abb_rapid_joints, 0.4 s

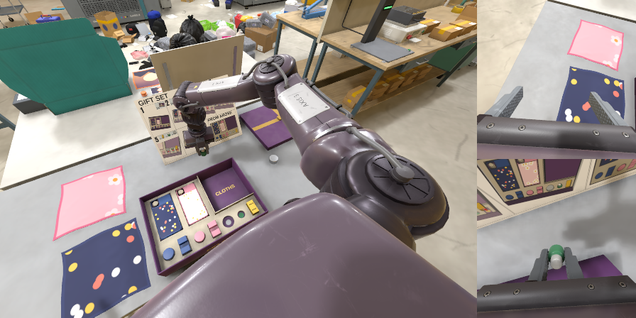R joints 88 31 -114 63 -67 9 -31, 586 -260 88, 1 -1 -100, -42 -91 0, 25. L joints 1 -2 27 134 66 -107 -88, 411 402 237, 64 0 -77, 0 -100 0, 110. Torso joints 818. Base. Head -41 53. Camera 112 -49 700, 45 -39 -80, -66 -75 0
T_ROB_R: MoveAbsJ [87.8,31.2,-113.7,63.1,-66.5,8.7,-30.7], vmax, fine, tool0;
T_ROB_R: g_MoveTo 24.9;
T_ROB_L: MoveAbsJ [0.8,-2.2,27.3,133.8,66.0,-106.8,-87.9], vmax, fine, tool0;
T_ROB_L: g_MoveTo 110.0;
Set_torso [817.8];
Set_base [0.0,0.0,0.0];
Set_head [-41.1,53.1];

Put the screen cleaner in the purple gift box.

T_ROB_R: MoveAbsJ [91.4,41.1,-111.1,82.9,-70.0,3.4,-25.4], vmax, fine, tool0;
T_ROB_R: g_MoveTo 22.9;
T_ROB_L: MoveAbsJ [0.8,-2.1,27.3,133.8,66.0,-106.8,-87.8], vmax, fine, tool0;
